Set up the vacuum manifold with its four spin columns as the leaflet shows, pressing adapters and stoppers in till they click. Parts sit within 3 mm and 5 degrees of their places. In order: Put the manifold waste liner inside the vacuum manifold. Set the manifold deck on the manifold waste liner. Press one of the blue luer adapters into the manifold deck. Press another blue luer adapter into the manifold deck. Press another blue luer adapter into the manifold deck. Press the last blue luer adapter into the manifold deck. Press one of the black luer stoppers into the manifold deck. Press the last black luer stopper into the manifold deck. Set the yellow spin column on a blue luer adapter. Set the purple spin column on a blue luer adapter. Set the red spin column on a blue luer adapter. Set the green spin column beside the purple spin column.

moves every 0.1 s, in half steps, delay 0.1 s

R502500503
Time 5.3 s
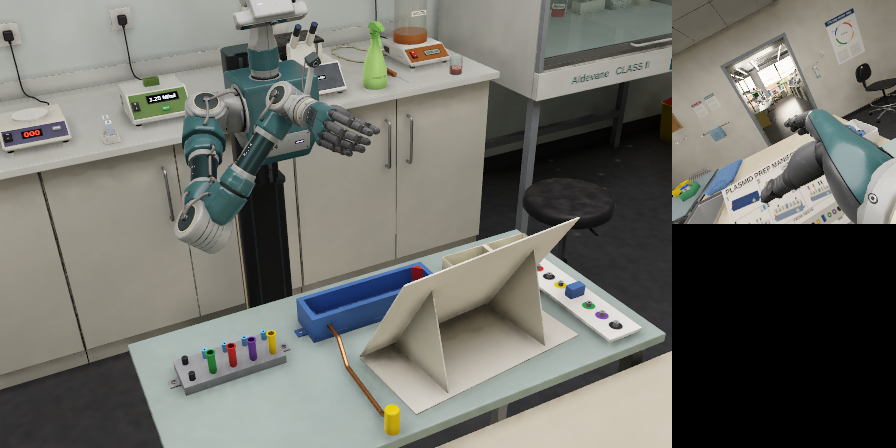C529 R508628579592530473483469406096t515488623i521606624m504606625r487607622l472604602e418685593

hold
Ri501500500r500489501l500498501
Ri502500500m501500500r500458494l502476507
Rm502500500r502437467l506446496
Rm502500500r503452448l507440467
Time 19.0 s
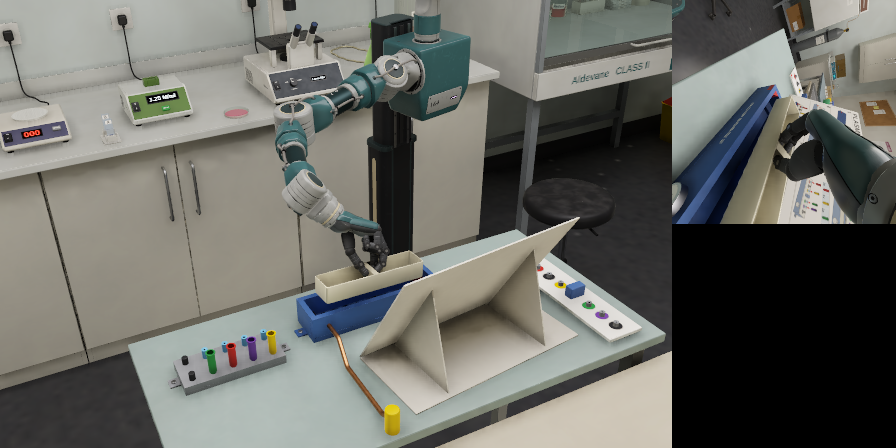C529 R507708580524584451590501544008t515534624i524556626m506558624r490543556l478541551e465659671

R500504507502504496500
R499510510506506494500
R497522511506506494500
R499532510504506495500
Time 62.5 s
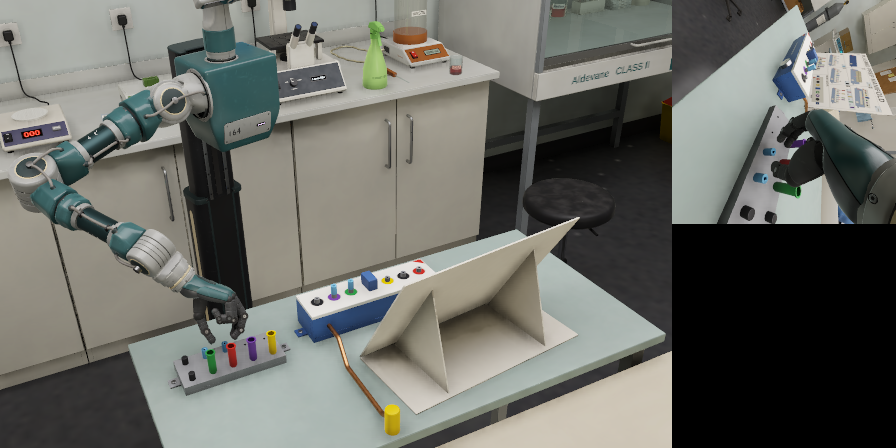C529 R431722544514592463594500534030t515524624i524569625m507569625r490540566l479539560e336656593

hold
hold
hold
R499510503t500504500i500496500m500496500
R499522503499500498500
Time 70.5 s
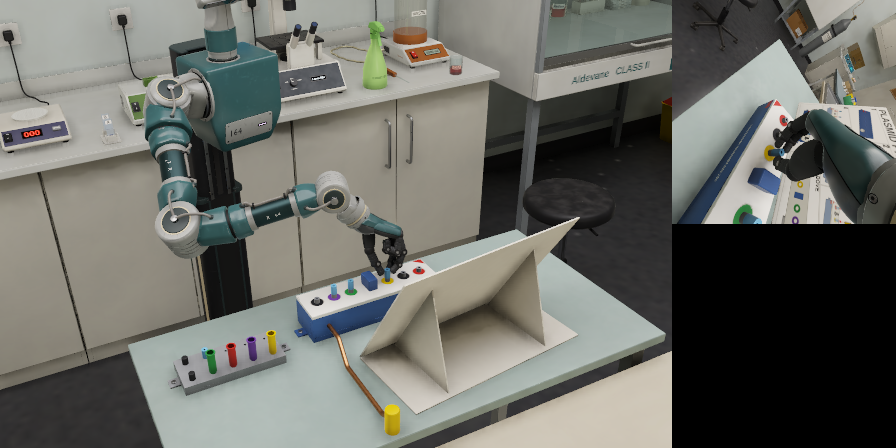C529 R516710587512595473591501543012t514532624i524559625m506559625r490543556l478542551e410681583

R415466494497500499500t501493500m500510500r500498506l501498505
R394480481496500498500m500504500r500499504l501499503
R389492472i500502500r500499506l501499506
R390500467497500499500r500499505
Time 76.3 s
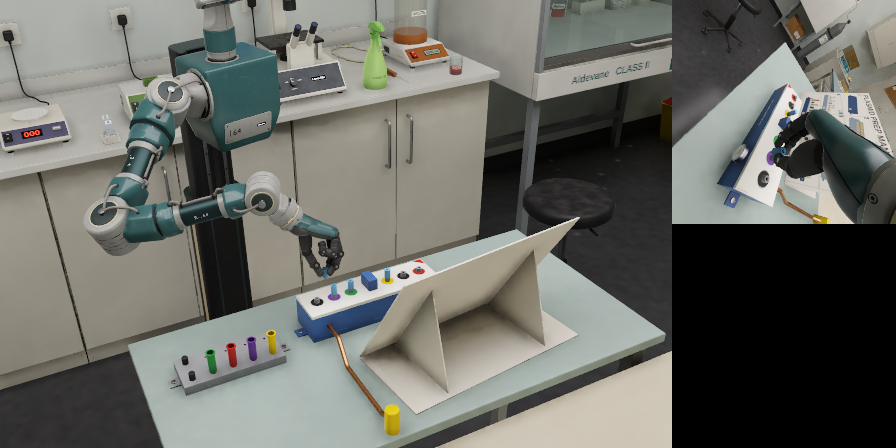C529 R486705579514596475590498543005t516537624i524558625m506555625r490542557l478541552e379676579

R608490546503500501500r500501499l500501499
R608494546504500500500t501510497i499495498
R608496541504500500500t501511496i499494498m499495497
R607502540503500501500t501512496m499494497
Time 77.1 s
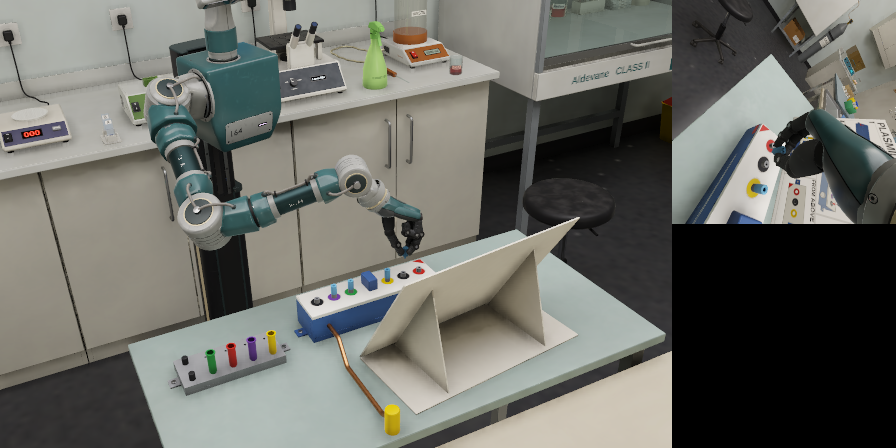C529 R529705596512597480590498543002t515539624i525559625m506553624r490543556l478542551e424677585

R519514496
Rt501506498i498494498m500499500
R498500501
hold
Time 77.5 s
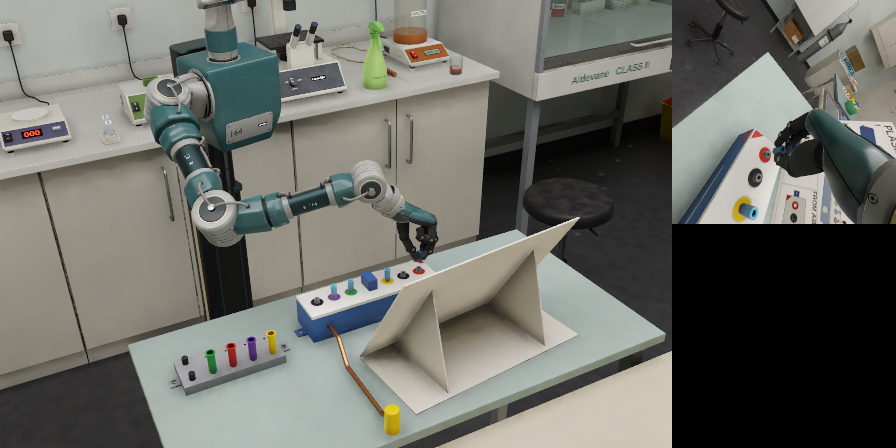C529 R535708595512597481590497543002t515538624i524559625m506553624r490543556l478542551e428678587

hold
hold
hold
R498504501
R497508499
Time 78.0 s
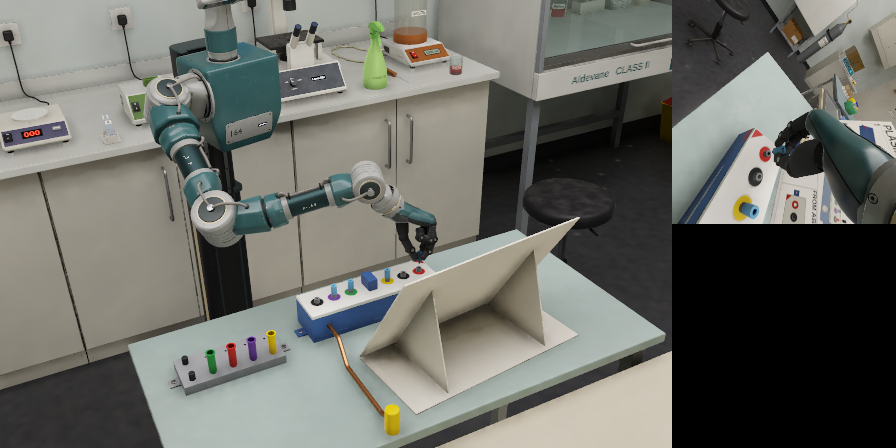C529 R535708595512597480590497543003t516538624i524559625m506553625r490543556l478542551e428678587

R498508501
R499508503
R500508504
R500510504
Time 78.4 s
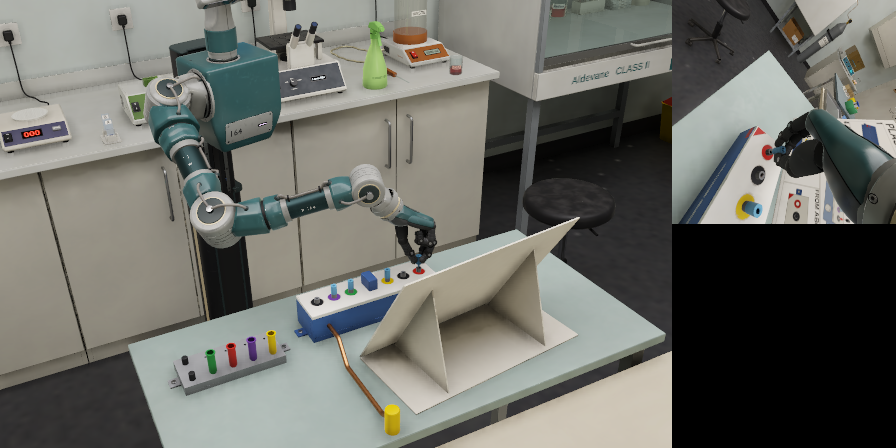C529 R534710595512597481590497543003t516538624i524559625m506553625r490543556l478542551e427678587

R501512502503500501500
R500512500504500502500
R500510500506500503500
R500508500506500503500t500508497i499492497
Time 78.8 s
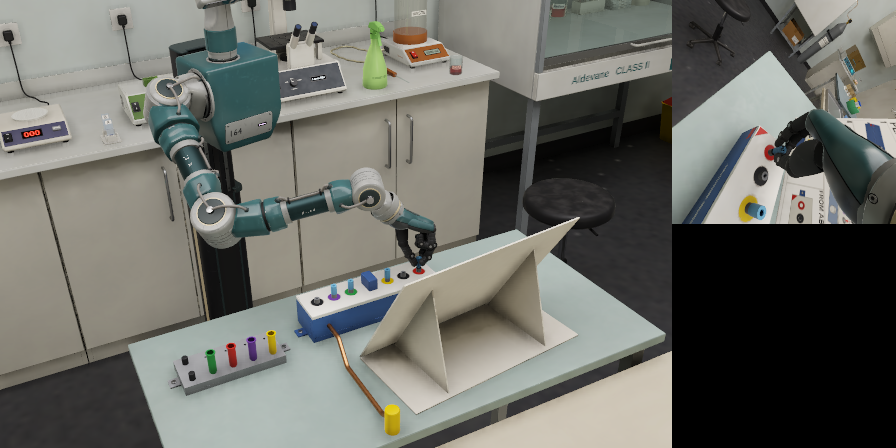C529 R535712595512598482590497543003t516538624i524559625m506553625r490543556l478542551e427679588

R500506500t500509497
Rt501510497i498492497
hold
hold
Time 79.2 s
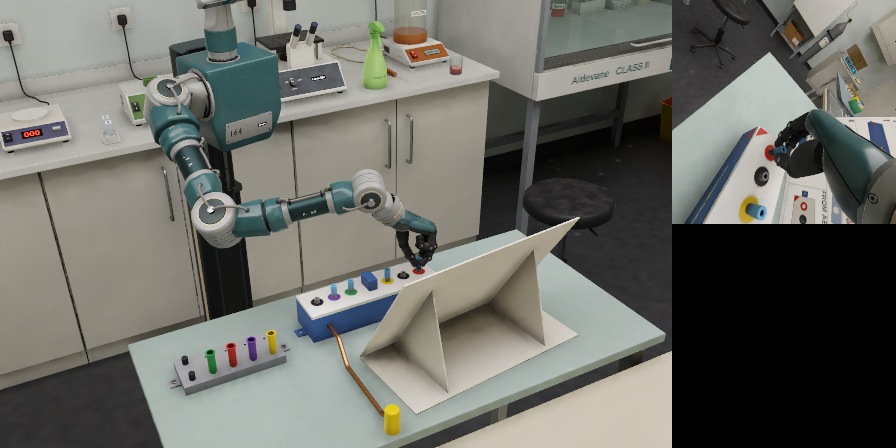C529 R535712595511598485590496543002t515538624i524559625m506553625r490543556l478542551e428679588

R500508500
R500512500
R498516501
R497518499
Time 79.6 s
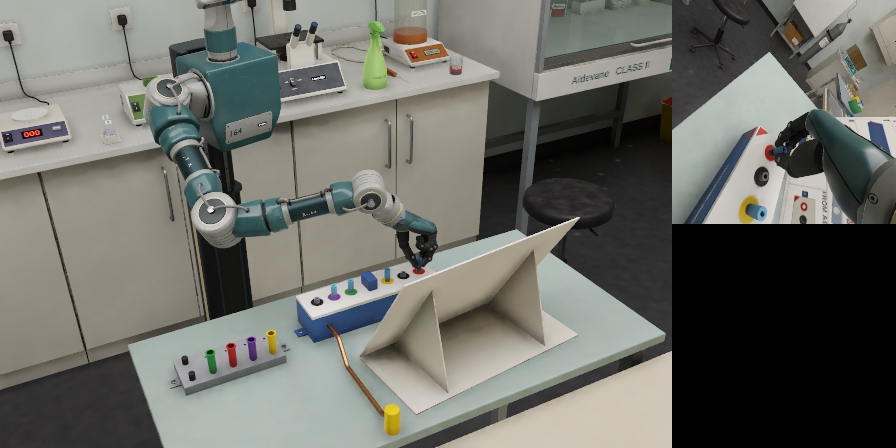C529 R535712595511598485590496543002t514539624i524559625m506553625r490543556l478542551e428679588

R497522499
R497520499
hold
hold
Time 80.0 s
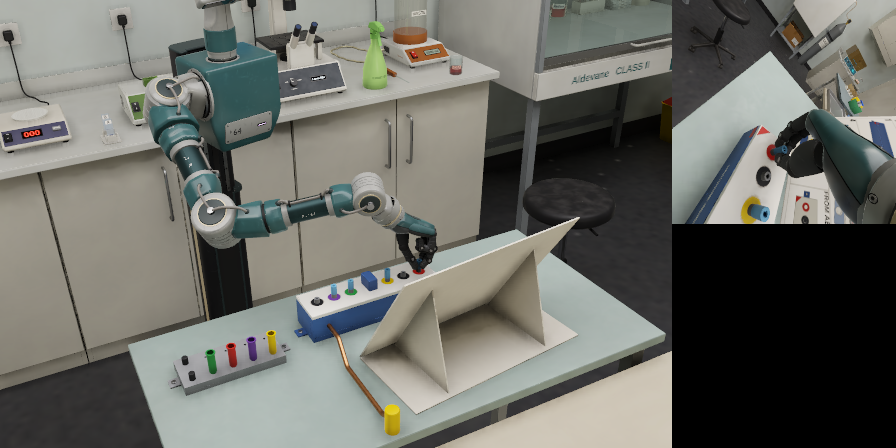C529 R535714594512598485590496543002t514539624i524559625m506552624r490543556l478542551e428680588

R498510501
R498502501
R498502501
hold
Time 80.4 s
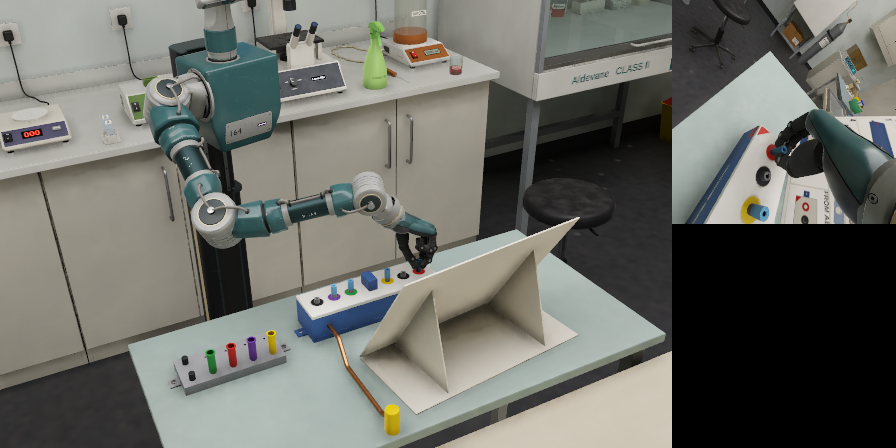C529 R535713594511598485590496543002t514538624i524559625m506553625r490543556l478542551e428680588

hold
R498502501t501505499i499496499
R498500501t500499500i500499500m500499500
Ri500501500m500501500
R498496501t500498500i500501500m500502500
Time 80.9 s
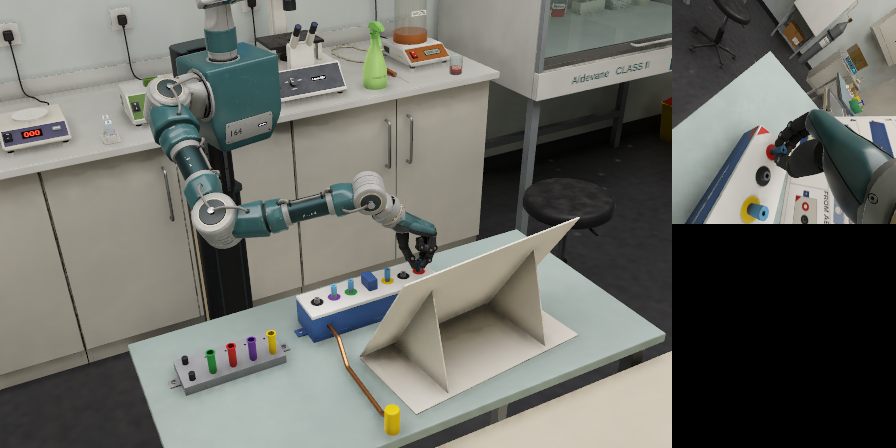C529 R535713594511598485590496543004t514537624i524560625m506553625r490543556l478542551e428680588

R494478506t500498500i500502500m500503500
R485462506t500497500i500502500m500503500
R454458501t500492500i500508499m500512499r500499502l501498502
R420466494497500499500t501490500i499511499m500515500r500497504l500499503
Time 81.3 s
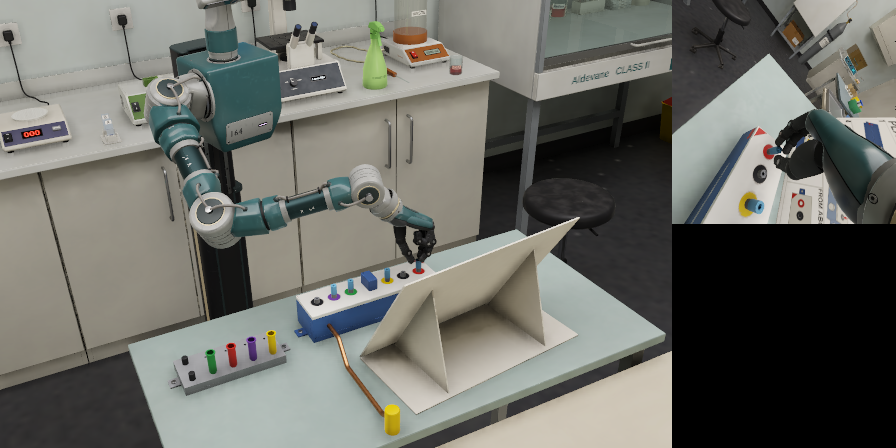C529 R532708595511598485590497543010t514534624i524563625m506557625r490543556l478542551e427679587

R399480482i500507500m501511500r500498506l500498505e407500468
R394488474497500499500t500495500i500501501m501504501l500499503
R395496467498500501500t500498500
R396500466497500502500i500498500r500500502l501500502
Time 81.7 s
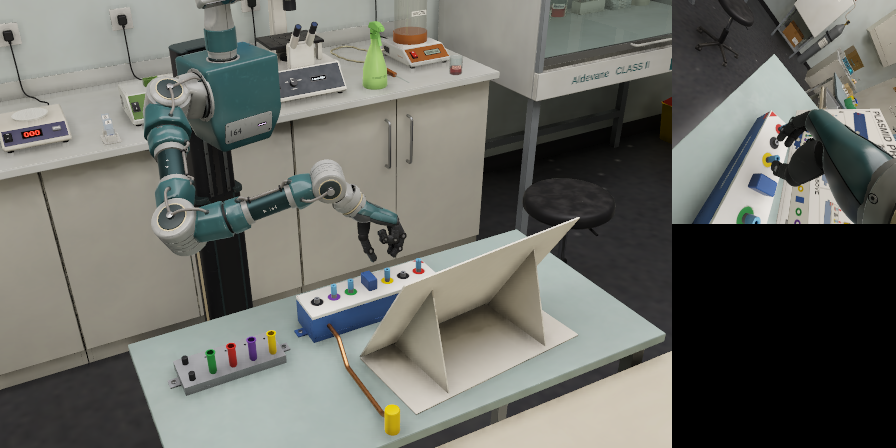C529 R512704590512598483590496543030t515525624i524571626m506570625r490540562l478540556e409678581

R398504465r500500502
R397504463498500501500r500500502
R398504460497500499500r500500502l500500502
R398506460
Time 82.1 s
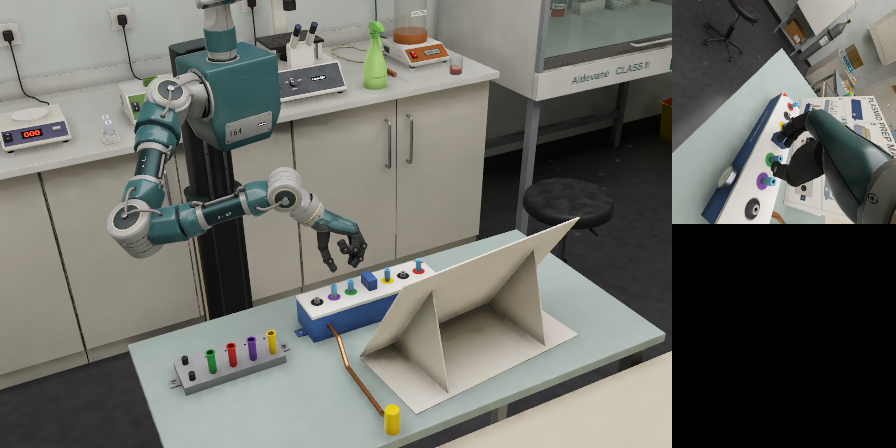C529 R488705580512597480590497543030t515525624i524569625m507570626r490540565l479540558e382677579

R400508459498500501500
R401508458498500501500l501499500
R401510458497500502500
R401512458
